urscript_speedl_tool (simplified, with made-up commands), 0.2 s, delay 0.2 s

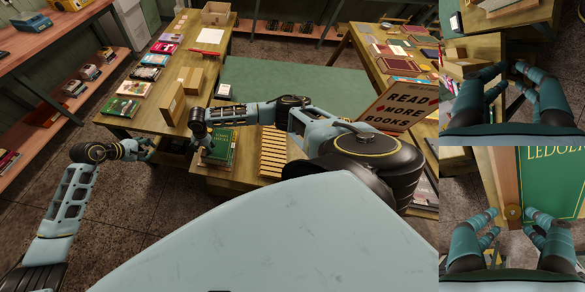R -77 623 341, 0 100 0, 95 0 -31, 42, tips 18 -29 131, 19 29 131, -19 28 131, -19 -29 131. L -300 552 304, 33 80 51, -14 57 -81, 11, tips 19 13 131, 19 -14 131, -19 -14 131, -19 14 131. Base. Head -30 60. Camera 740, 0 87 50, 100 0 0

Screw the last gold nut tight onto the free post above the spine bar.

right: speedl(in_tool([0.000, 0.000, 0.000, 0.00, 0.00, 0.00]), a=5)
right: rq_move(171)
right: set_thumb([0.000, 0.030, 0.000])
right: set_index([0.000, -0.030, 0.000])
right: set_middle([0.000, -0.027, 0.002])
right: set_ring([0.000, 0.028, 0.000])
left: speedl(in_tool([0.000, 0.000, 0.000, 0.00, 0.00, 0.00]), a=5)
left: rq_move(229)
left: set_thumb([0.000, 0.000, 0.000])
left: set_index([0.000, 0.000, 0.000])
left: set_middle([0.000, 0.000, 0.000])
left: set_ring([0.000, 0.000, 0.000])
set_base([0.000, 0.000, 0.00])
set_head([0.00, 0.00])
